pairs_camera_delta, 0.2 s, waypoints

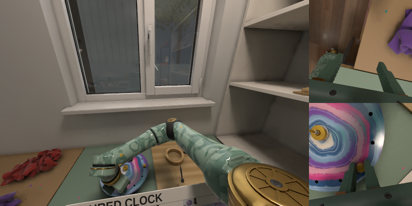R -144 382 463, 13 83 55, 87 17 -46, 17. L -566 367 135, 0 94 34, -17 -34 93, 70. Base. Camera 574, 0 -94 -35

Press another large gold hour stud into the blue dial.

R: position x=+0 y=+0 z=+0 rotation rx=-0.5 ry=+0.0 rz=-0.1 grip=+14 | L: position x=+0 y=+0 z=+0 rotation rx=+0.4 ry=+0.2 rz=-0.7 | base forward=+0 left=+0 turn_left=+0.0
